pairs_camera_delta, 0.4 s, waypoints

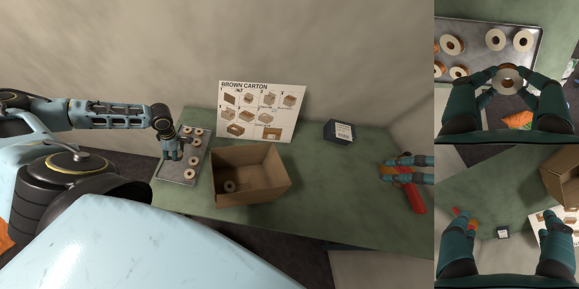R 437 85 309, 8 34 94, -88 -42 22, 112, tips 18 -66 131, 19 67 131, -19 66 131, -19 -66 131. L -178 40 646, 0 58 82, -15 81 -57, 25, tips 19 22 130, 19 -19 130, -19 -19 130, -19 22 131. Base. Head 29 54. Camera 679, 0 -58 -81

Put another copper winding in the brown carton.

R: position x=+1 y=+0 z=+0 rotation rx=+0.1 ry=-0.1 rz=+0.0 thumb thumb_x=+0 thumb_y=+0 thumb_z=+0 index index_x=+0 index_y=+0 index_z=+0 middle middle_x=+0 middle_y=+0 middle_z=+0 ring ring_x=+0 ring_y=+0 ring_z=+0 | L: position x=+68 y=-41 z=-100 rotation rx=-0.6 ry=-1.3 rz=-1.9 grip=-15 thumb thumb_x=+0 thumb_y=-24 thumb_z=-11 index index_x=+0 index_y=+38 index_z=-23 middle middle_x=+0 middle_y=+38 middle_z=-24 ring ring_x=+0 ring_y=-41 ring_z=-24 | base forward=+0 left=+0 turn_left=+0.0
